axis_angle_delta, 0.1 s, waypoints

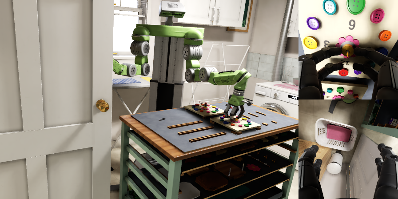R 477 -338 80, 0 0 -100, 49 87 0, 126, tips 18 -74 147, 18 74 147, -18 74 147, -18 -74 147. L 491 500 44, -4 -5 -100, 80 -60 0, 22, tips 19 18 131, 18 -20 131, -18 -18 130, -18 18 130. Base. Camera 1946 340 522, -94 -22 -27, -25 97 6

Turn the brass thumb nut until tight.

right position: 0.0 0.0 0.0; rotation: 0.02 0.27 0.96 0.4; thumb: 0.0 0.0 0.0; index: 0.0 0.0 0.0; middle: 0.0 0.0 0.0; ring: 0.0 0.0 0.0
left position: 0.0 0.0 0.0; rotation: -0.37 -0.37 -0.86 0.1; gripper: 0.5; thumb: 0.0 -1.0 -0.7; index: 0.0 1.9 -1.2; middle: 0.0 1.7 -1.1; ring: 0.0 -1.7 -1.1
base: 0.0 0.0 0.0
